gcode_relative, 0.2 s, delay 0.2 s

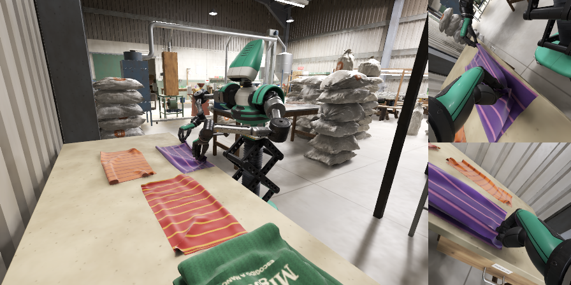R 450 -175 856, 32 7 -95, 95 2 32, 0, tips 12 47 123, 22 49 125, 2 47 126, -12 47 122, -28 49 109. L 482 182 856, 13 -5 -99, 25 97 -2, 0, tips 10 -48 122, 21 -50 125, 4 -54 127, -12 -47 122, -27 -49 110. Base. Camera 945 1134 1268, -47 -83 -29, -87 49 1

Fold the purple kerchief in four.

T1 G91 G1 X-1.7 Y-0.4 Z-2.5 A-0.1 B-0.4 C-0.1 S0.0
T2 G91 G1 X-6.3 Y0.9 Z-2.7 A0.1 B0.0 C-0.3 S0.1
